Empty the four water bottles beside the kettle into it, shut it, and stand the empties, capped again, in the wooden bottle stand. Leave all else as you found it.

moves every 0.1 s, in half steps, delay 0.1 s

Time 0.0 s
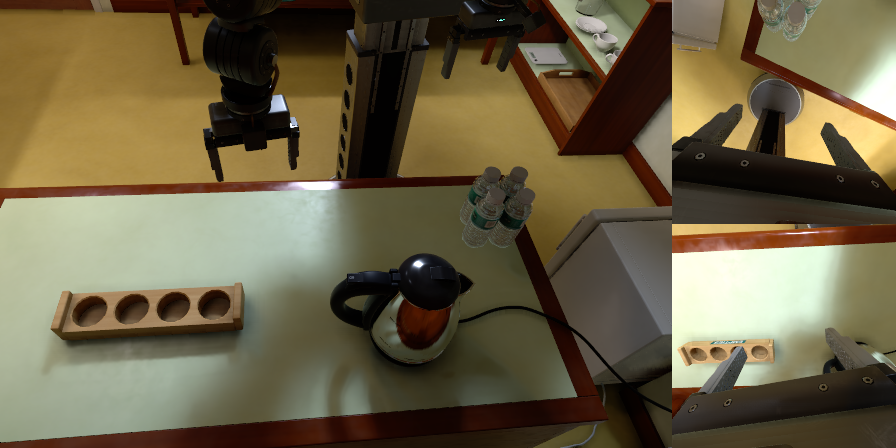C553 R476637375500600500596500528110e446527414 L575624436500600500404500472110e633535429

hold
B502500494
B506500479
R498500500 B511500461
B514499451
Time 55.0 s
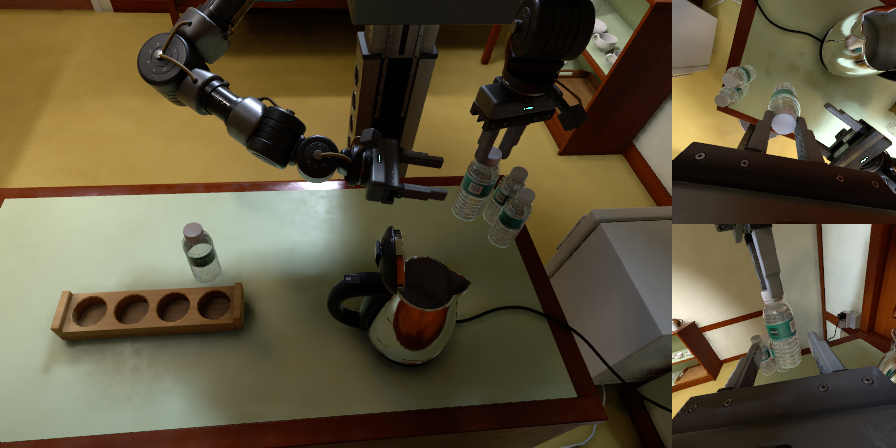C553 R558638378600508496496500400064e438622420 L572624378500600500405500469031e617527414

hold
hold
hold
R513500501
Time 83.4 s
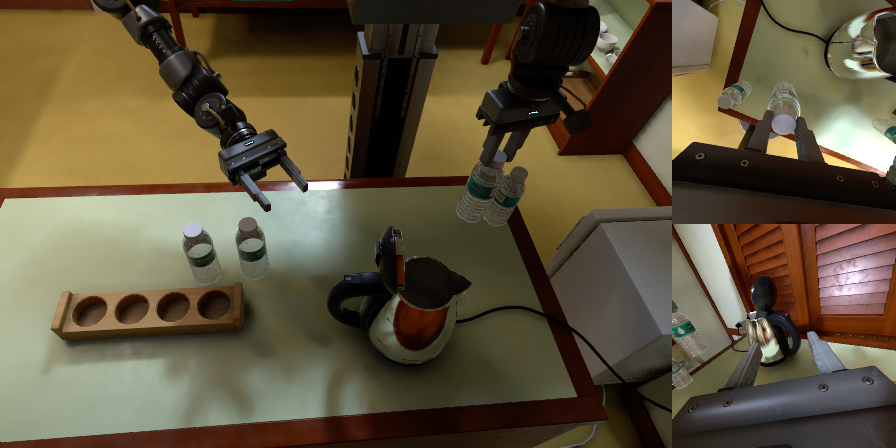C553 R498642368569508428428500430064e409611458 L573625378500600500405500469031e619529413

R609494518500460500500
R607494519500460500500
R607494519501462502500
R603494520501462502500
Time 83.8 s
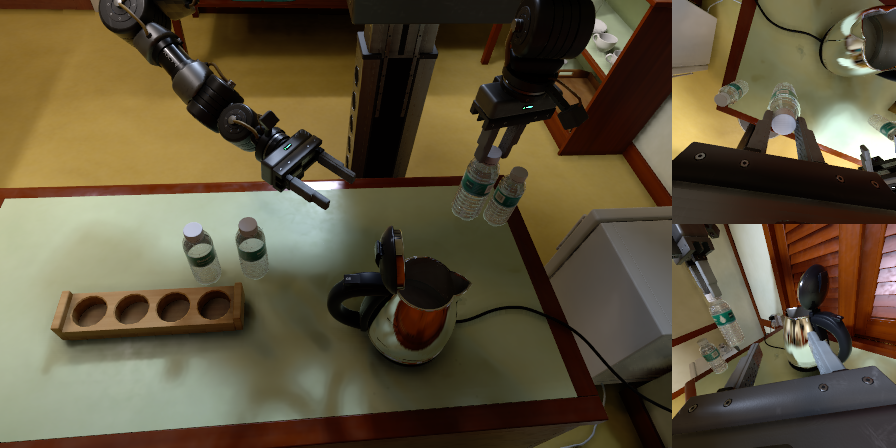C553 R518641371585508448447500415064e415618448 L572624378500600500405500469031e619528413

R603492520500462500500
R600492518500462500500
R601492520500462500500
R596492519501464502500
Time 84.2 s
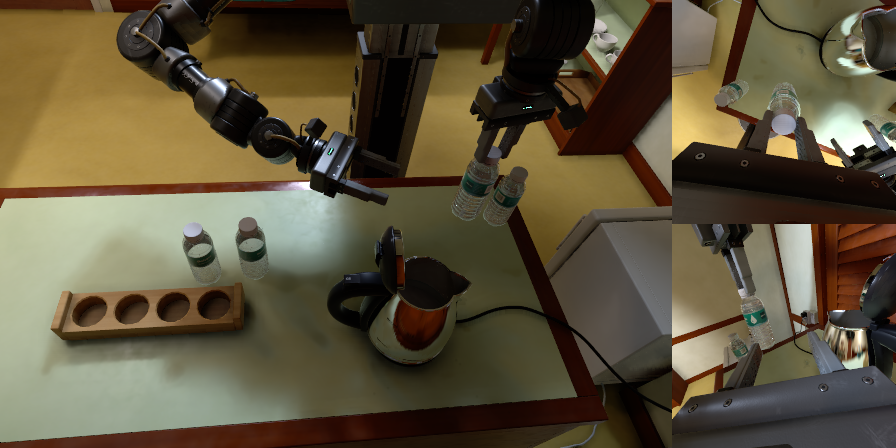C553 R540639375596508473473499404064e427624433 L572624378500600500405500469031e619529413

R590494517501466502500
R566494513500474500500
R542498509500484500500
R518498505
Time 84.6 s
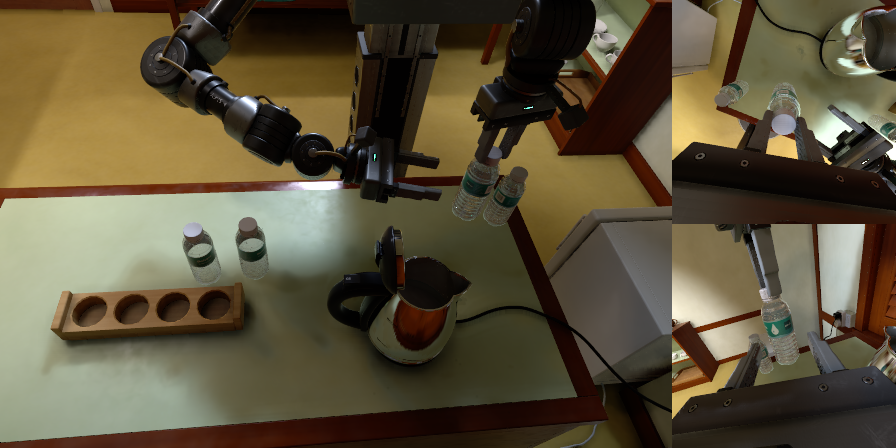C553 R556638378599508494494499400064e438625422 L572624378500600500405500469031e619529413

R505498503500498500500
hold
R500500500
hold
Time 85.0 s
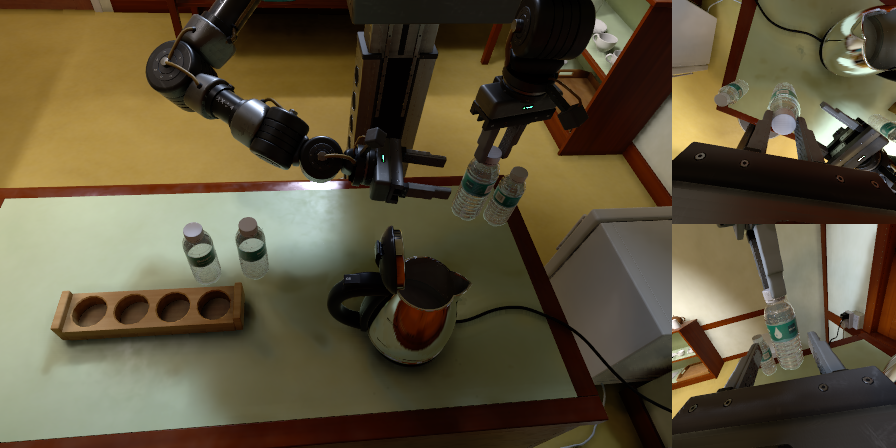C553 R558638378600509496496499400064e439625422 L572624378500600500405500469031e619529413

hold
hold
R511500501
R527502501
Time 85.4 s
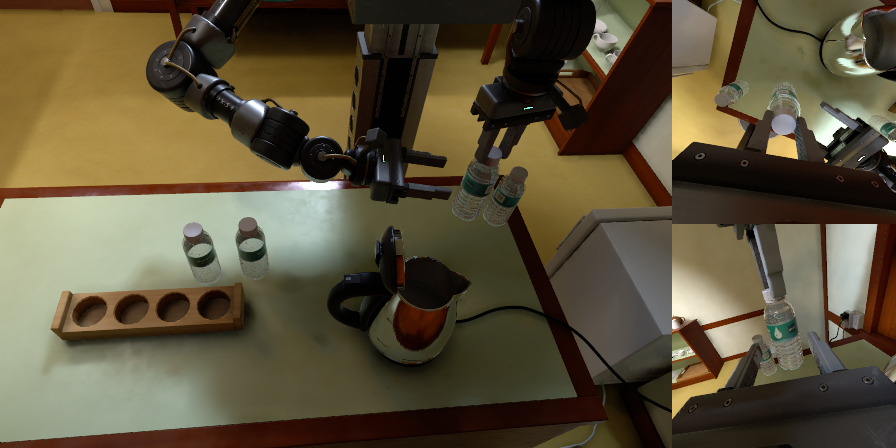C553 R559638378600509496496499400064e439626421 L572624378500600500405500469031e619529413

R548504499
R562506500502500501500
R562506500
R554504500500500500500
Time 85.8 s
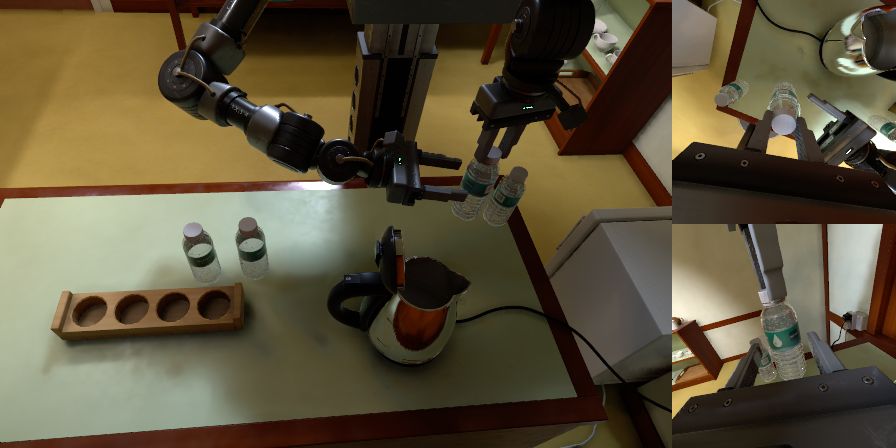C553 R568639378600509496496501400064e448629417 L572624378500600500405500469031e619529413

R539502500
R523502500
R511500501
hold
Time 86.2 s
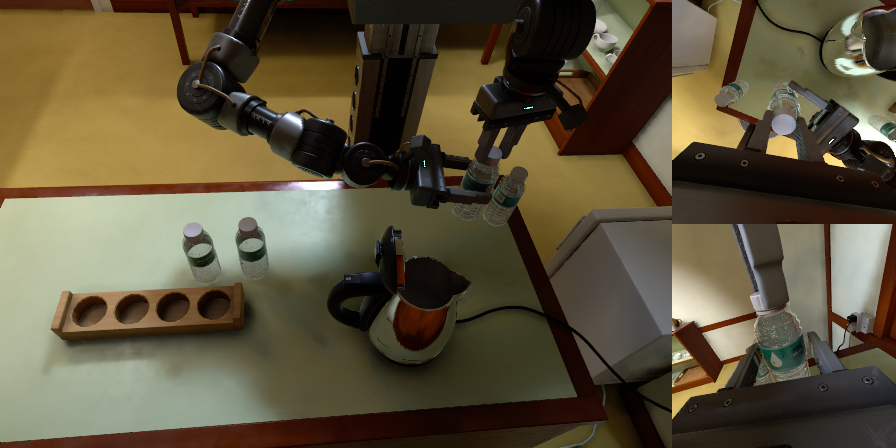C553 R576640378600509496496500400064e453631415 L572624378500600500405500469031e619529413

hold
R500500500500500500496
hold
R502500499500500500496
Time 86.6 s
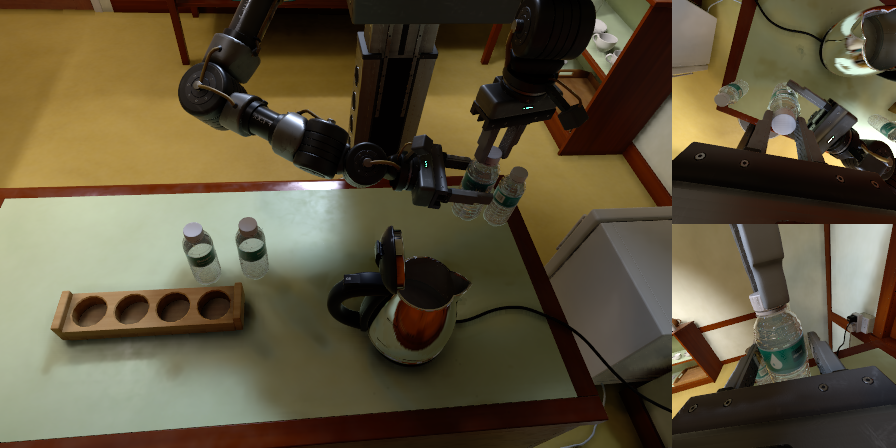C553 R576640378600509496496500400060e453631415 L572624378500600500405500469031e619529413

R502500499500500500496
R501500502500500500496
R501500502500500500496
R500498500500500500496
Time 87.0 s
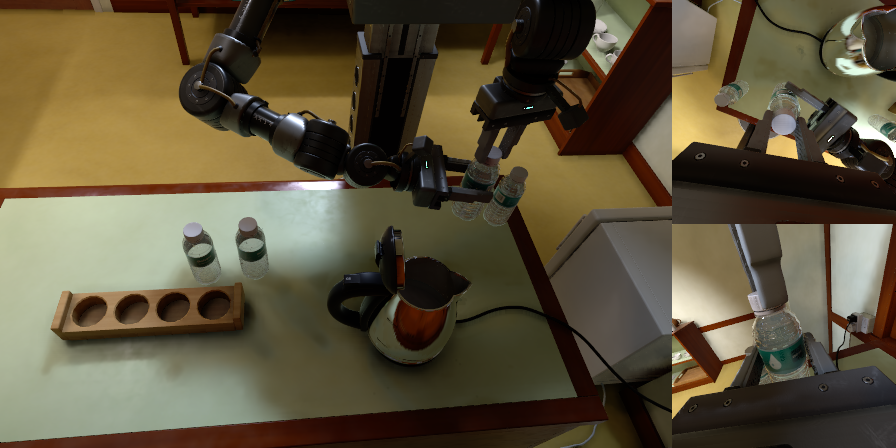C553 R576640378600509496496500400052e453631415 L572624378500600500405500469031e619529413

R500498500500500500496
R500498500500500500496
hold
R500500500500500500496
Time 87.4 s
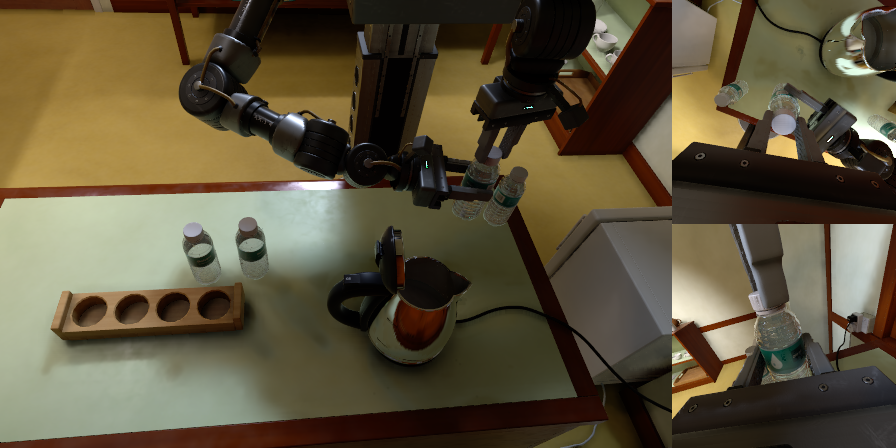C553 R576640378600509497496500400048e453631415 L572624378500600500405500469031e619528413

hold
R500500500500500500496
hold
R500498500500500500506
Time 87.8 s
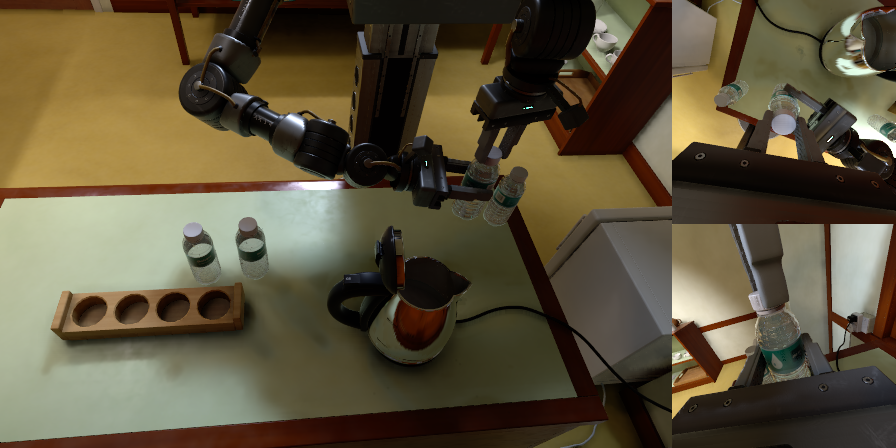C553 R576640378600509497496500400047e453631415 L572624378500600500405500469031e619528413

hold
R500498500500500500506
hold
hold
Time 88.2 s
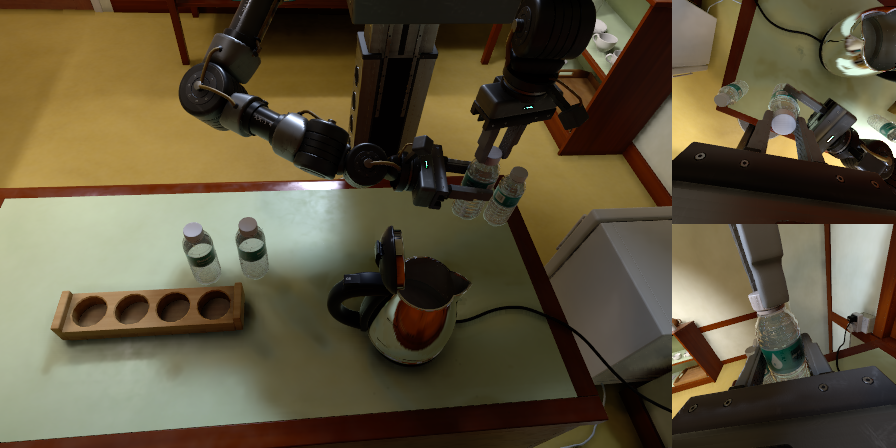C553 R576640378600509497497500400046e453631415 L572624378500600500405500469031e619528413

L501498502500486500500
R500500500500500500506 L501498502500472500500
R500500500 L501498502500458500500
L500498500502450499500
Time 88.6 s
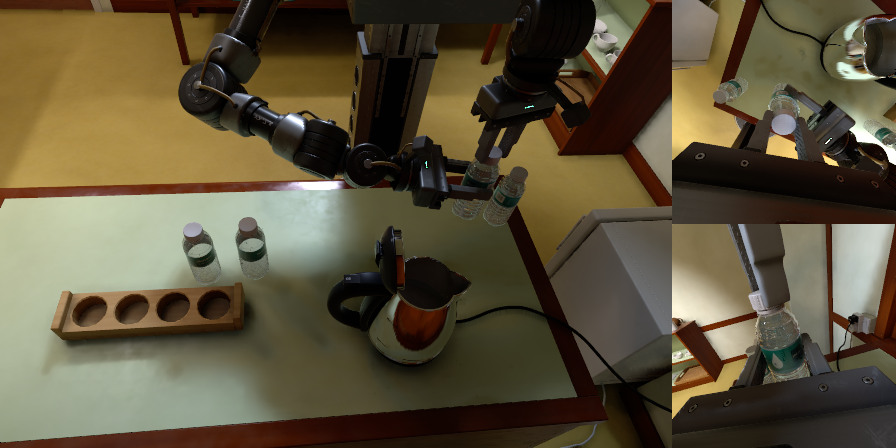C553 R576640378600509498498500400046e454630415 L572624378500600500409500458031e620529413

L500498500502464499500
hold
hold
hold
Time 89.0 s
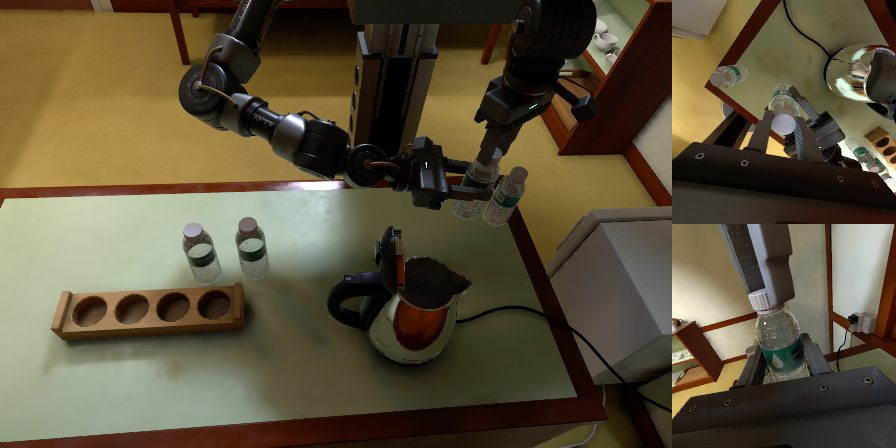C553 R576640378600509497497501400046e453631415 L572624378500600500420500440031e620530412

R500500500500504500500 L501498502500472500500
R500500500500508500500 L501498502500440500500
R501500498500514500500 L500498500500414500500
R501500498500516500500 L500498500500400500500
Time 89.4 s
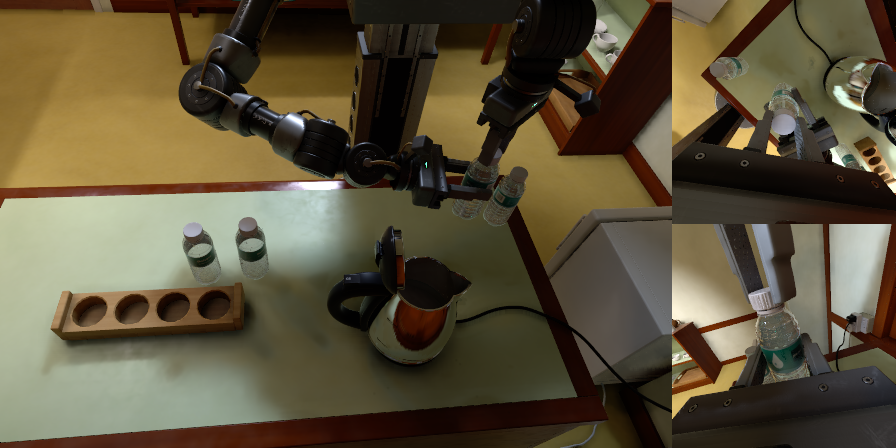C553 R576640378599509493493501400046e453632417 L572624378500600500440500420031e621533411

R500500500499514502500 L499498502500394500500
R500500500499514502500 L499498502500390500500
R500500500500514500500 L500500500500390500500e504516493
R502500499500514500500 L500500500502390499500e498504499
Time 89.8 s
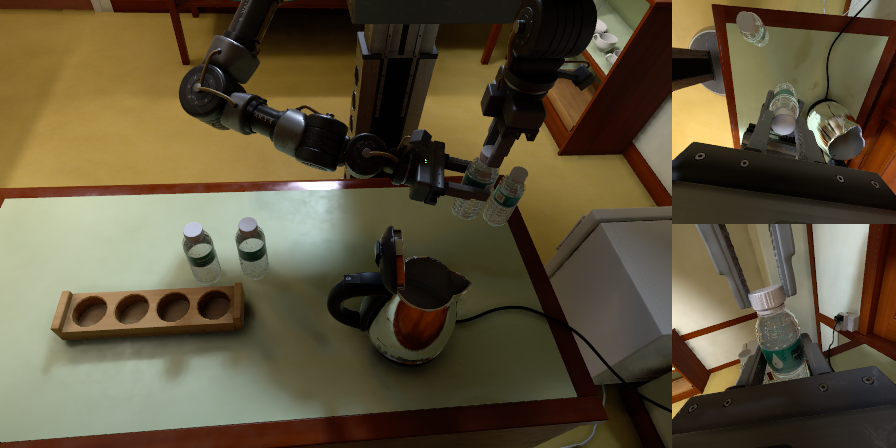C553 R576640377598509482482501402046e452635420 L572624378500600500514500401031e623537409

R500500500498514501500 L500498500499390498500e498500501
R500498500498514501500 L498498501499390498500e496496501
R500500500498514501500 L500498500500390500500e498498501
R500498500498514501500 L500498500499390498500e499498502
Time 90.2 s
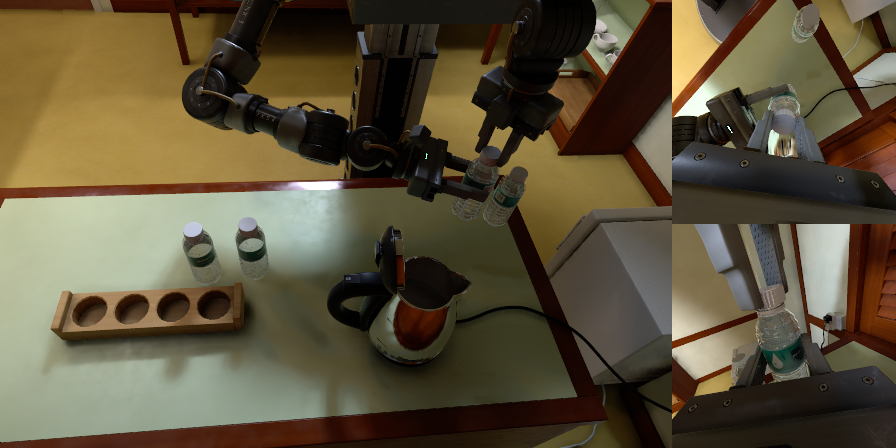C553 R576640376596509472472501404046e452638423 L572624378500600500581501442031e623537409

R501500502498514501500e501512512 L502498499499388498500e500502500
R500498500498514501500 L502498499500390500500e498498501
R500500500496514501500 L502500499500390500500e500500500
R501500502496514499500 L502498501501390498500e496498501
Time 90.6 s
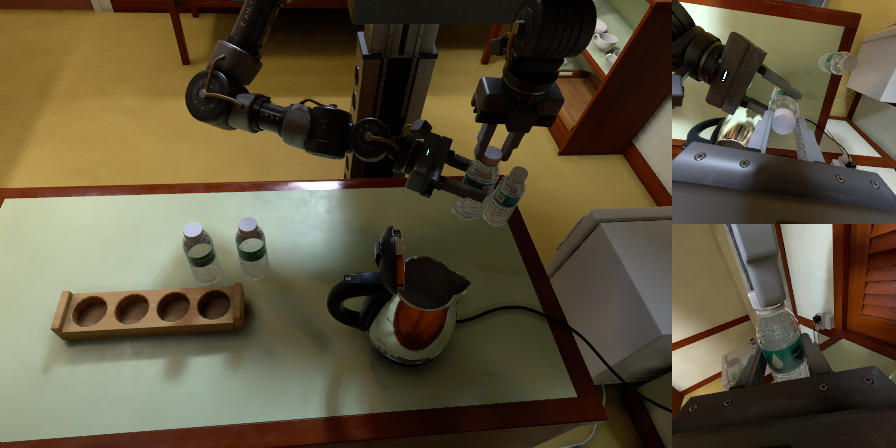C553 R576640376592510462461501408046e453641425 L572624378499600500598501519031e623537409

R499498502498514499500 L501498502501390498500e498502499
R498498501498514501500 L500498500499390498500e498498501
R498500499498514501500 L502498499499390498500e500500500
R499500498498516501500 L502498499502390499500e498498501
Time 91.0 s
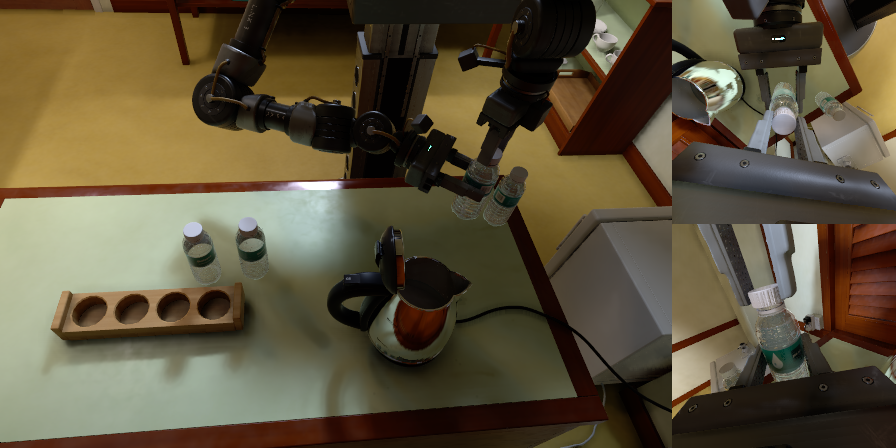C553 R576640376587509452452501412046e455645429 L572624378500600500554500584031e623538409

R498500501498516501500 L502500499502388499500e500500500
R498498501498514499500 L502498501499390498500e499496502
R498498501498514499500 L502498501499390498500e498500501
R498498499500516500500 L501498502501390498500e498500501
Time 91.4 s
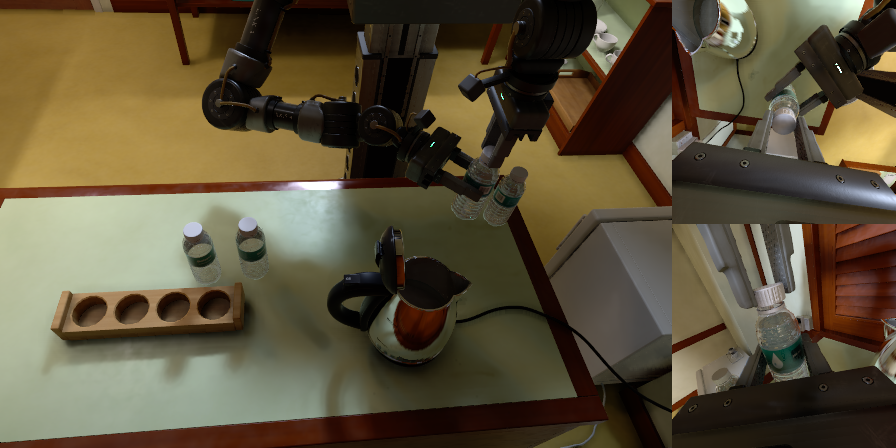C553 R575640375581509442441500419046e459650433 L572624378500600500467500594031e623538409

R498500499500516500500 L502500499502390499500e496496501
R498500499500514500500 L502500501500390500500e498496501
R498498499498514501500 L501498502499390498500
R498500499499514498500 L501498502499398498500
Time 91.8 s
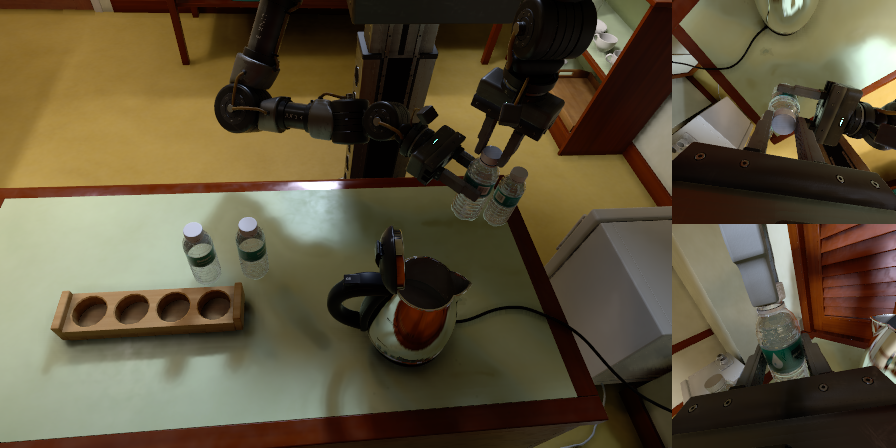C553 R575640375575509434434500425046e464655438 L572624378500600500413500550031e623538408

R500506500500510500500 L501500502500436500500
R500508500500504500500 L501500502502474499500
hold
L500500500
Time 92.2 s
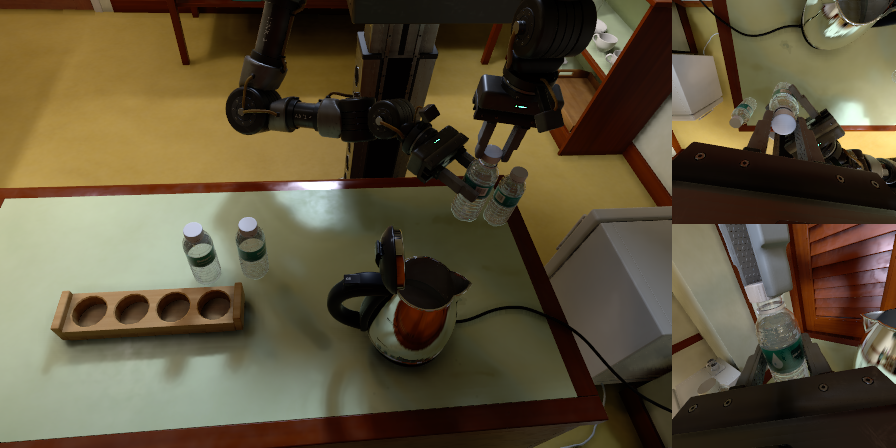C553 R575642375571509430430500429046e466657441 L572624378500600501401500512031e623540408

hold
hold
hold
L503488503498502501500
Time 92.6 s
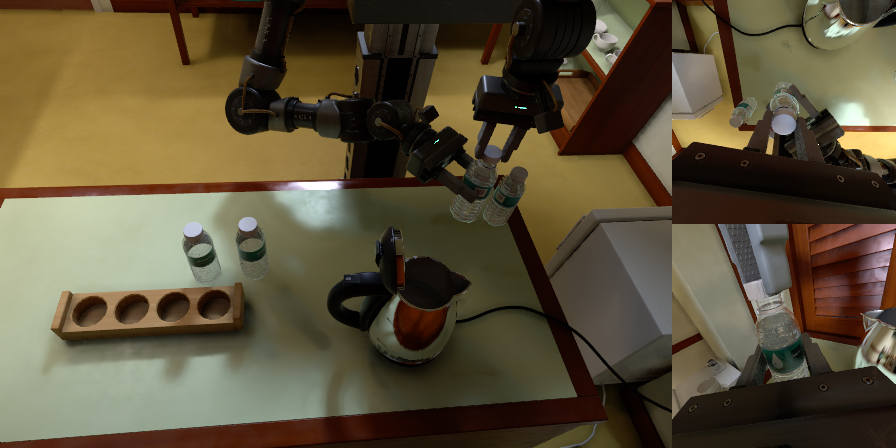C553 R575642375571509430430500429046e466657441 L572624378500600501401500513031e623540408

L509476504498504501500e511476511
R500498492503502495500 L530466511500510500500e525454522
R497496480508504490500 L551462521502518499500e547450527
R494492462514508482500 L574466528500524500500e569458527
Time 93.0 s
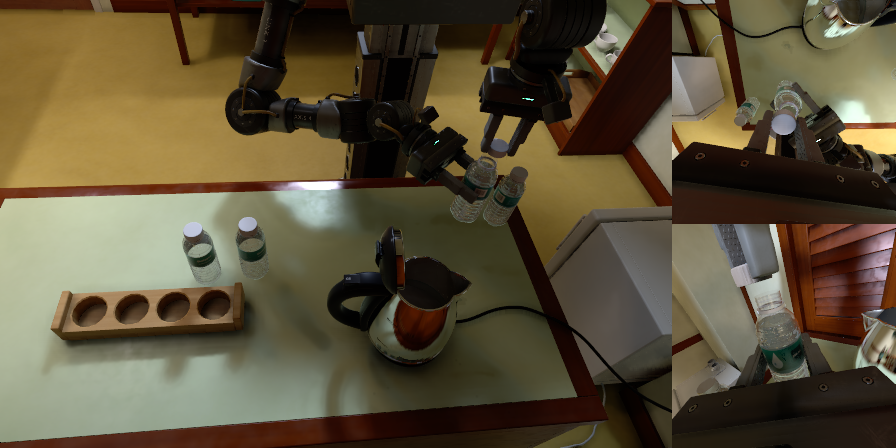C553 R574642373570509430429503429046e467657440 L576619379500600500402500518031e629532411

R494492448518510476500 L587476530500528500500e585470529
R492492440522512473500 L589480532502530499500e585476531
R489490437523514471500 L583480529502528499500e577480533
R486488435523514469500 L560484523500522500500e557484528
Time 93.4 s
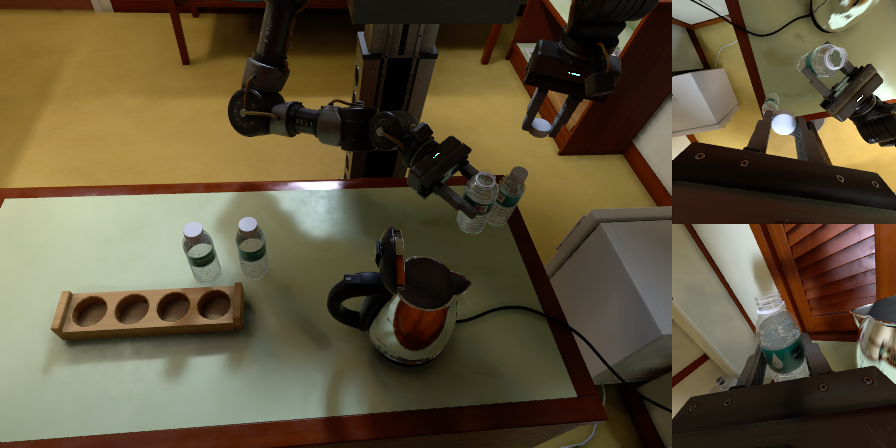C553 R573641362566507426427525437046e470656436 L594614385500600500407500538031e647527418

R487490437523514469500 L538490517500514500500
R487492437523514471500 L519494507
R485492438523512471500 L505500503501502498500
R484488442523512469500
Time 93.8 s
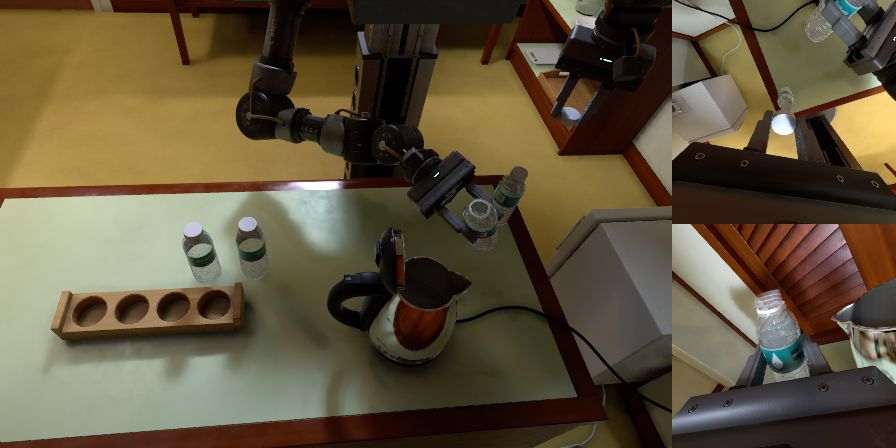C553 R570639347559506420431554453046e475655433 L602612388500600500411500546031e652526420

R485488452523510469500
R488486470523506469500
R488486485520502468500
R493490496520500466500
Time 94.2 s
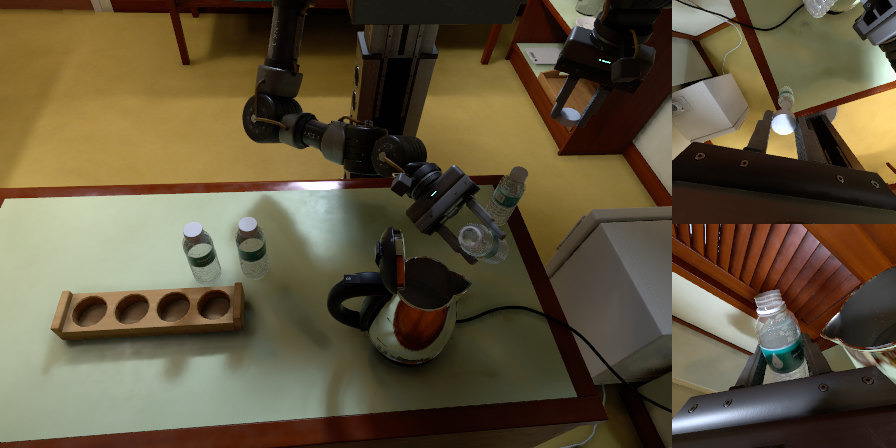C553 R567636339557506418444576466046e477655431 L601612388501600500411500546031e651526420

R499496502520500466500
R505502505522500465500
R507504504520500466500
R508504506520500466500
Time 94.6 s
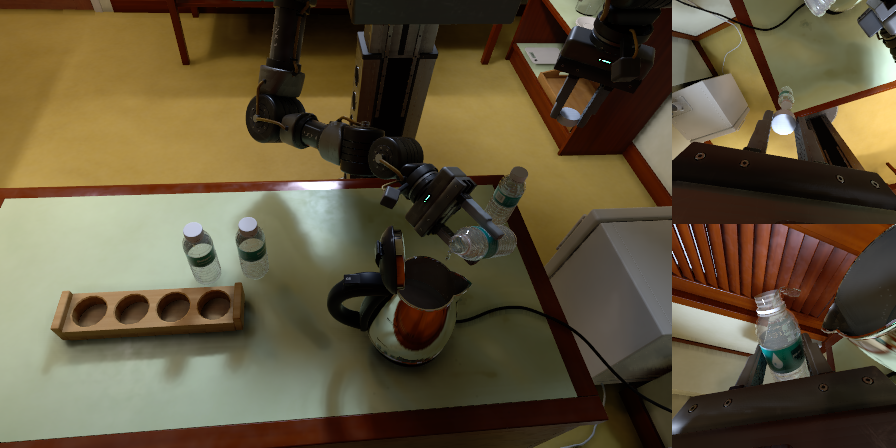C553 R567636340558504419463590478046e480657434 L601612388501600500411500546031e651526420

R506504507520500468500
R508502506522500465500
R505498503520500466500
R502496501520500466500
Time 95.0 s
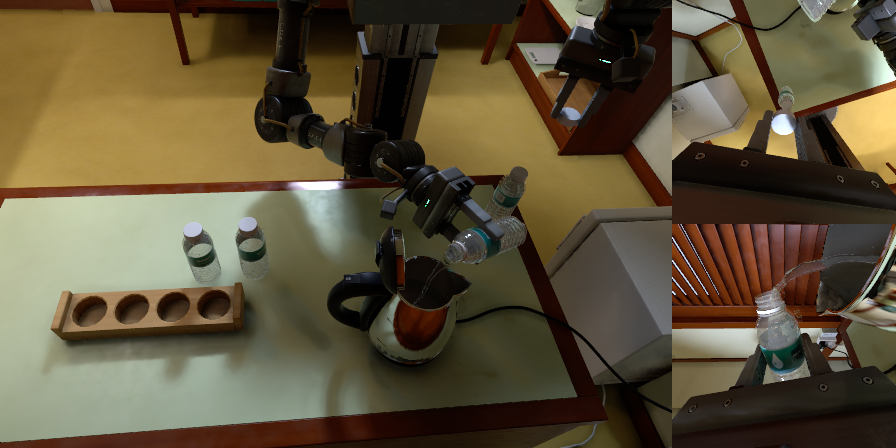C553 R569637341559501419487599492046e484659437 L601612388501600500411500546031e651526420

R500492500520500466500
R496488499520500468500
R493486498522500465500
R491484496522500465500
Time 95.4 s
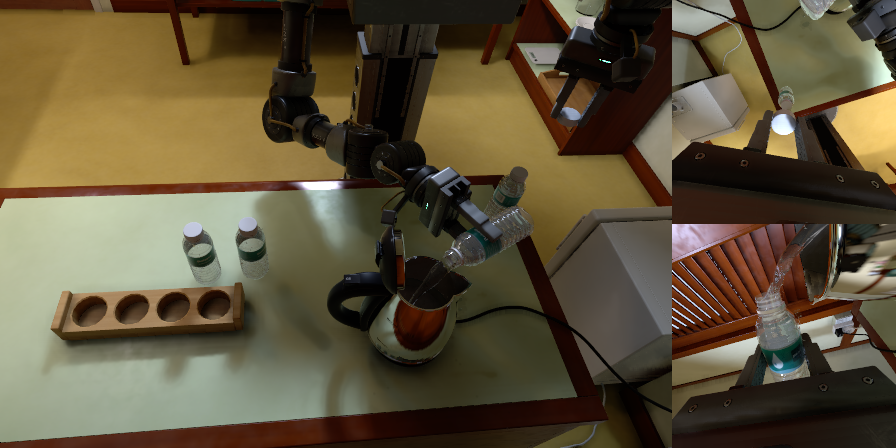C553 R569635340559498419512599507046e486661439 L601612388501600500411500546031e651526420

R490482494520500468500
R488478493520500468500
R485478492520500466500
R485480492520500466500
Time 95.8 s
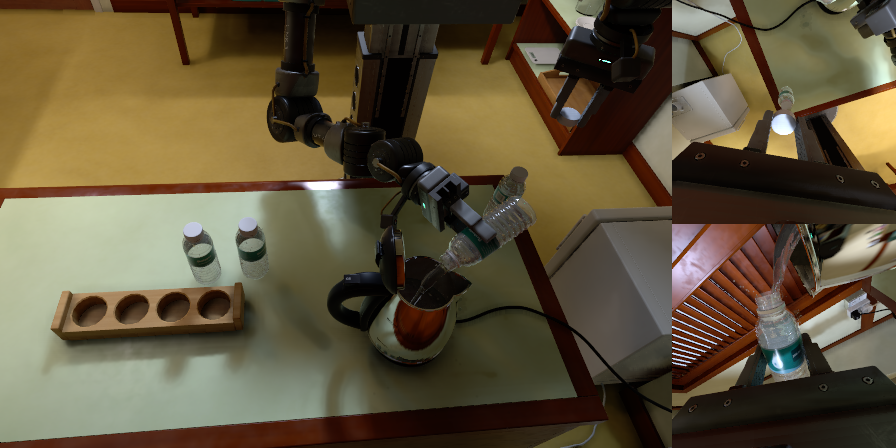C553 R566632339558496419536591522046e488661440 L601612388501600500411500546031e651526420

R485482492518500468500
R488486495515500477500
R493490496508500485500
R498494499
